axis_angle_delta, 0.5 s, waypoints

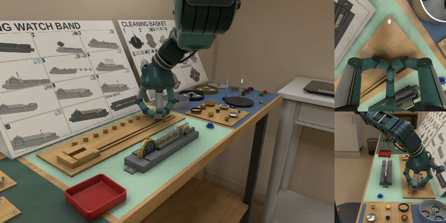R 306 -479 8, 0 0 -100, -100 10 0, 8, tips 0 -12 136, 11 6 136, -11 6 137. Base. Camera 88 206 295, 25 -90 -35, -96 -28 3

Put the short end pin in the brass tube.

position: 0.6 0.4 -0.2; rotation: 0.63 0.78 -0.02 0.1; gripper: 0.9; thumb: 0.0 -0.1 0.2; index: 0.0 0.0 0.0; middle: 0.1 -0.1 0.0
base: 0.0 0.0 0.0
